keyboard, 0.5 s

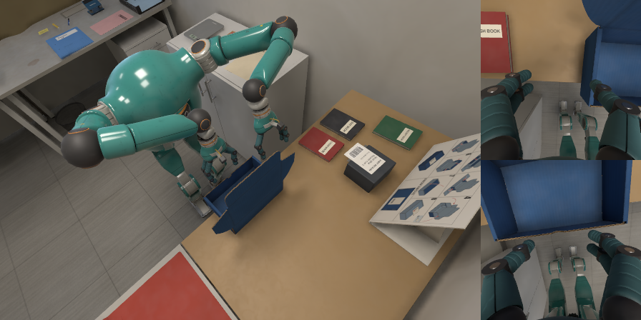R -169 771 470, 13 98 -15, -80 1 -60, 83, tips 0 -50 146, 12 49 147, -12 49 147. L 15 761 549, 21 95 -23, -73 -1 -68, 91, tips 0 55 146, 12 -53 148, -12 -52 147. Base. Camera 1678, -12 83 54, 99 14 0

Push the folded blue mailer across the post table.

R> d5 f56 w2 k6 l4 z9 L> d63 f2 w116 i5 q1 j5 z27 thumb 0 4 0 index 0 -3 0 middle 0 -4 0
